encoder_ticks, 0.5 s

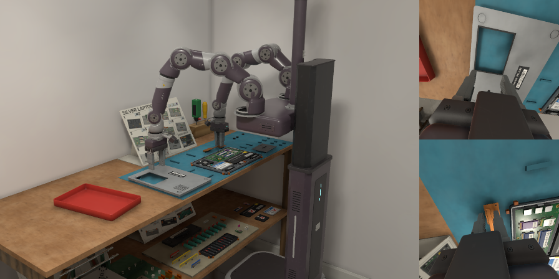R joints -6 50 45 65 0 21 96, 464 -148 27, -1 0 -100, -100 1 1, 21. L joints 36 50 19 92 -1 18 -37, 387 429 90, 1 1 -100, -1 -100 -1, 56. Torso joints 814. Base. Camera -928 1764 785, 58 -76 -30, -80 -61 0
1985,2614,2554,2786,2051,2291,3138,21,2461,2619,2263,3100,2042,2250,1631,56,814,0,0,2048

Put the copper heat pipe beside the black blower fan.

1984,2602,2554,2794,2049,2295,3146,0,2462,2619,2264,3100,2042,2250,1630,56,814,0,0,2048
